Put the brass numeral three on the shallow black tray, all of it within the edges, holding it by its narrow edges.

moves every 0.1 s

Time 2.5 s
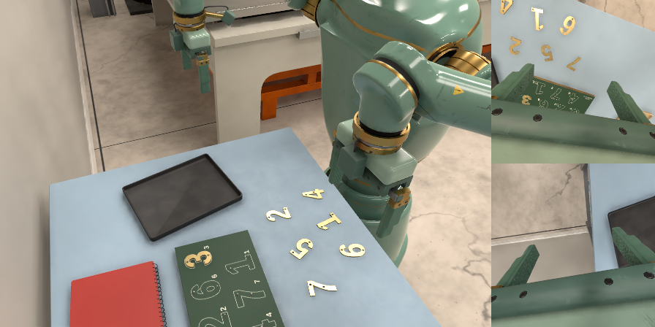C542 R468619456500600500543500410110e480566527 L543615352501600500543499410110e613574343

L500499500500500500460
L495501501500497500460
R501499501 L486504501500492500471e487499499
L477507502500487500500e479498499
L471509503500483500500
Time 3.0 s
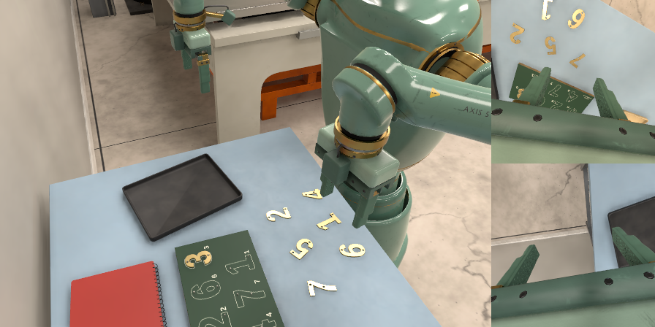C542 R468619456500600500543500410110e480566527 L535617352501600500555499417064e607573342

R500500500 L468510503500482501500
L467510503500481501500
L467510502500481501500
L467510502500481501500
L467510503500481501500
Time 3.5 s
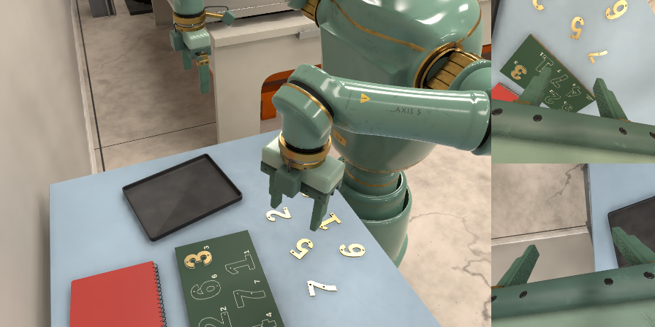C542 R468619456500600500543500410110e480566527 L518623353501600500581499441064e591569345

L467510503499481501500
L468509503499482501500
L468509502500482501500
L467510502500481501500
L467510502500481501500e469510510
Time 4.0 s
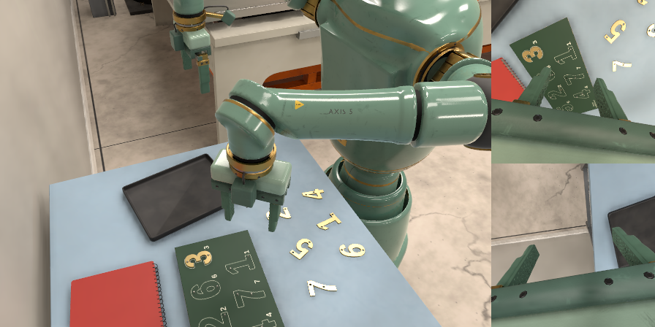C542 R468619456500600500543500410110e480566527 L500629354501600500596499472064e573568351

L468511503500481501500e470511511
L469513502500481501500e471510513
Re500500501 L469514502499481501500e471514513
L470517502499481501500
L473521502499482501500
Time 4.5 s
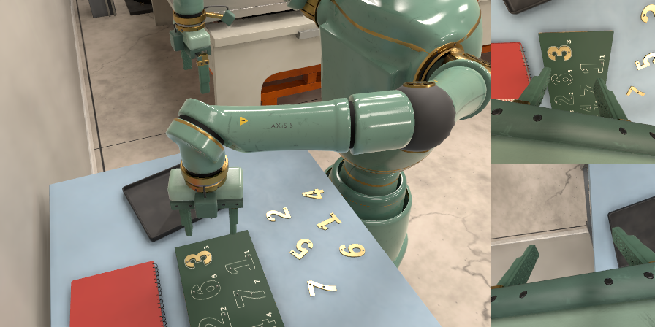C542 R468619456500600500543500410110e480566527 L483637356501600500600499507064e556575358

L478524502500482501500e479521511
L484523501500484501500e486522507
L492520500499487501500e491512504
L497513500499492501500e497506501
L500504500500497501500e500502499
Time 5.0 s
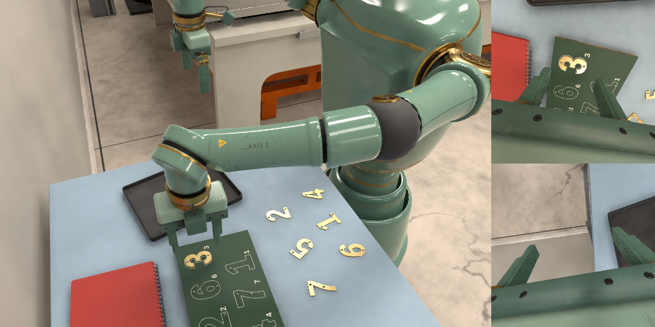C542 R468619456500600500543500410110e480566527 L477648356500600500596500529064e549583362

L500500500
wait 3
L501499500
hold
hold
L501509501
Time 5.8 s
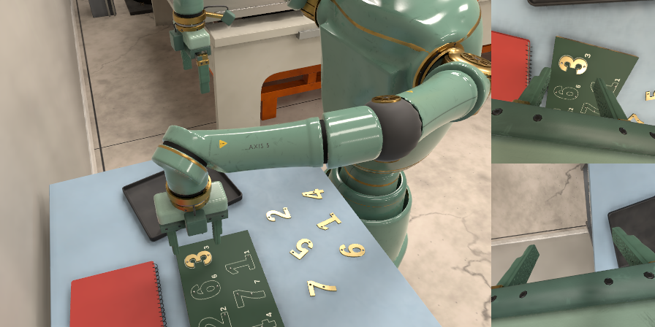C542 R468619456500600500543500410110e480566527 L477648356500600500596500529064e549583362

L500520502
L500525501
L499522501
L500515501
L501509501
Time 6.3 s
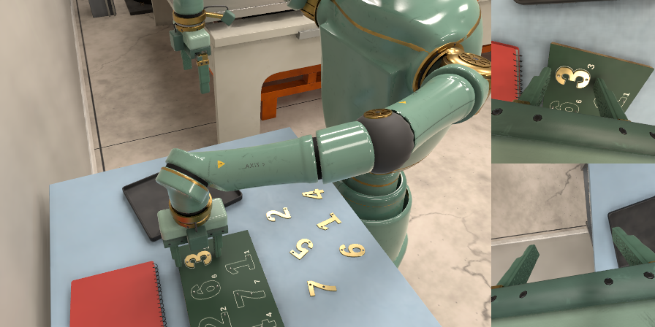C542 R468619456500600500543500410110e480566527 L477659357500600500596500529064e548589362

L501503500
hold
hold
L500499500500500500475
hold
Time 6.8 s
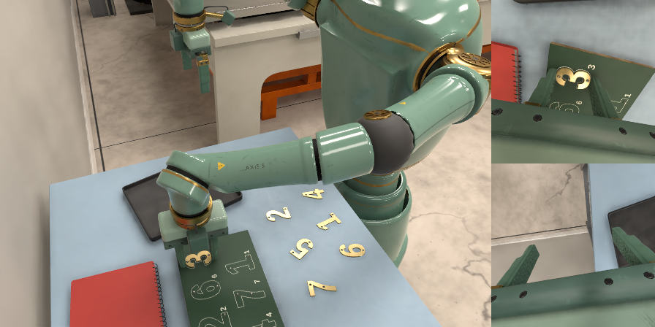C542 R468619456500600500543500410110e480566527 L477659356500600500596500529049e548590361

hold
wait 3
L501495501
L501490501
L501483500
L501478500
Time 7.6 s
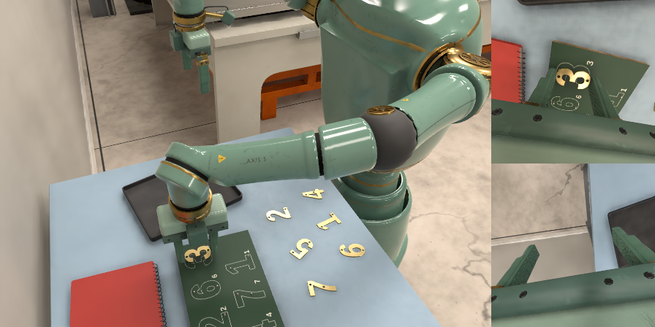C542 R468619456500600500543500410110e480566527 L477656357500600500596500529049e549588361

L501478501
L501481501
L501489500
hold
L500499500
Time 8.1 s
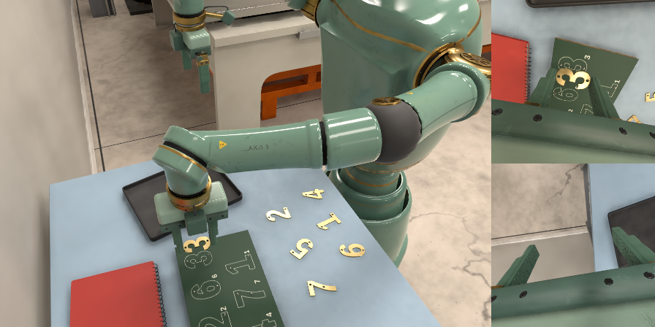C542 R468619456500600500543500410110e480566527 L477648356500600500596500529049e549584362

hold
L500499503
L497499513
L493499525
L489499537
L487500546
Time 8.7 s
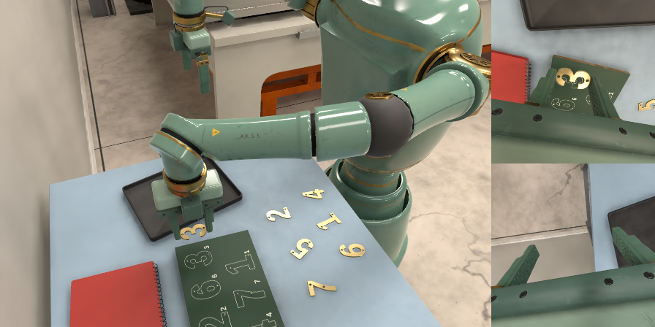C542 R468619456500600500543500410110e480566527 L474648366500600500596500529049e546583365

L486500549e483494523
L486499550
L486499549
L486503547
L488513539
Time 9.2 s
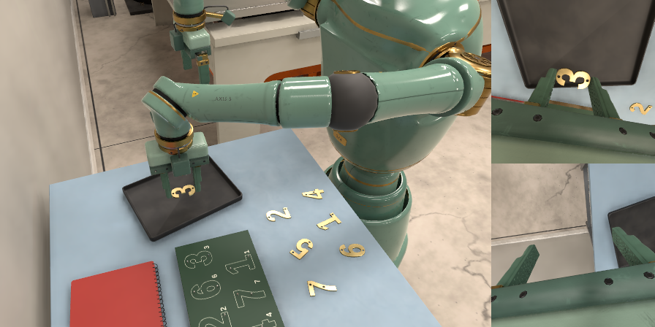C542 R468619456500600500543500410110e480565527 L466649392500600500596500529049e536582379

L492522528
L496526516
L499524506
L500517501
L500510500
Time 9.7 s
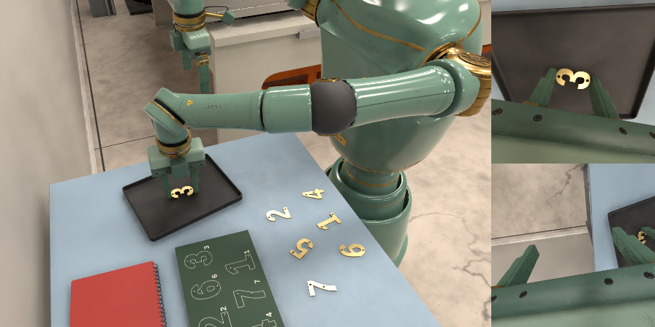C542 R468619456500600500543500410110e480565527 L464660400500600500596500529049e533589384

L501504500
hold
hold
hold
L500500500500500500510
L500498500
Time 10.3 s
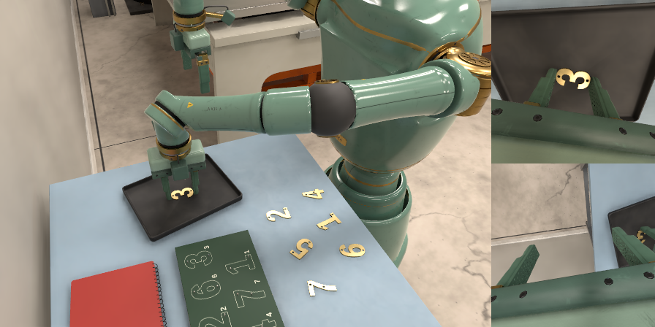C542 R468619456500600500543500410110e480566527 L464661400500600500596500529056e533590384

L501497500
L501494500
L501486500
L501476501
L501468501
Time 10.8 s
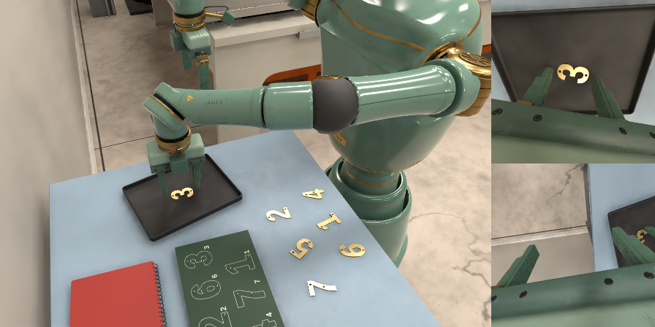C542 R468619456500600500543500410110e480565527 L464656400500600500596500529059e533587383

L501465500
L501465500
L501466500e501481506
L501470501
L501476501
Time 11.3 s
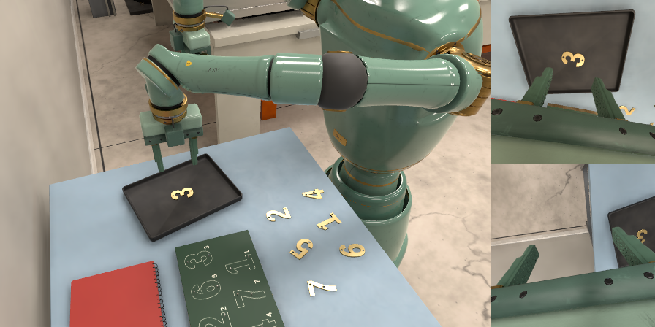C542 R468619456500600500543500410110e480565527 L464638400500600500596500529059e535577385

L501486500
hold
hold
hold
hold
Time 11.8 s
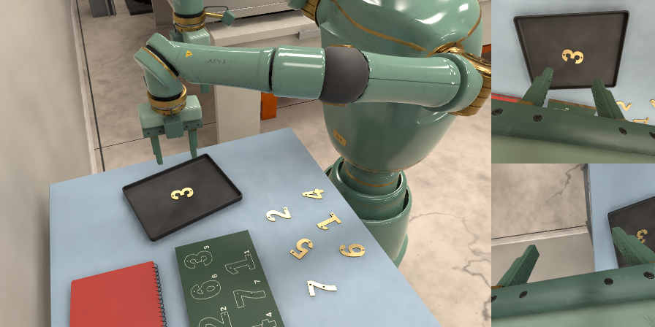C542 R468619456500600500543500410110e480565527 L464634400500600500596500529059e535576386

hold
hold
hold
hold
hold
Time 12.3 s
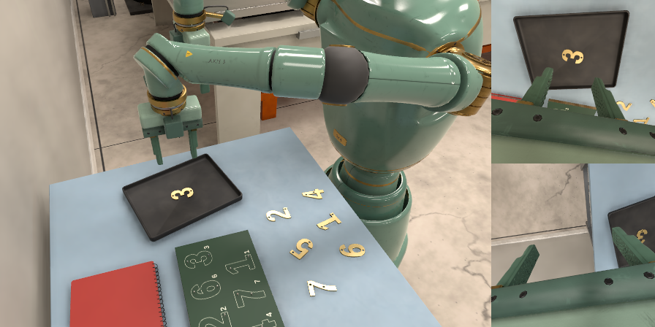C542 R468619456500600500543500410110e480565527 L464634400500600500596500529059e535576386

done
